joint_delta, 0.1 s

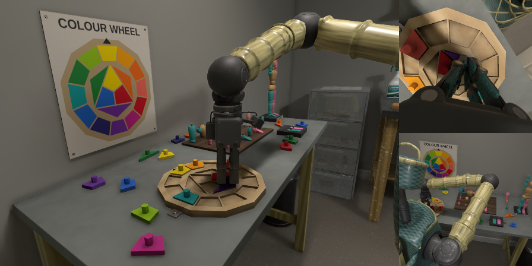R joints 107 3 79 116 -79 -74 -122, 455 233 43, 1 0 -100, -77 63 0, 8. Torso joints 512. Base. Camera 62 570 297, 80 -53 -27, -56 -83 -4

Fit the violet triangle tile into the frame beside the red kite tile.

R499500498500498501500514 B500500500
